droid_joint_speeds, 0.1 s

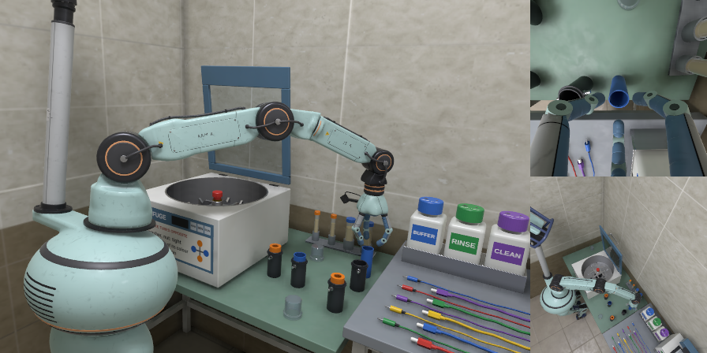R joints 41 65 44 6 65 -13, 502 -456 837, 1 -1 -100, 87 -49 1, 46, tips 0 -31 147, 27 16 146, -27 16 147. Torso joints 267. Base. Camera -602 -763 1296, 82 52 -24, 54 -84 4

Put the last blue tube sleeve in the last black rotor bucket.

[-0.02, 0.15, -0.08, 0.00, -0.07, 0.01, 0.73, 0.000, 0.020, 0.000, -0.016, -0.009, 0.000, 0.015, -0.008, 0.000, 0.000, 0.000, 0.000, 0.00]
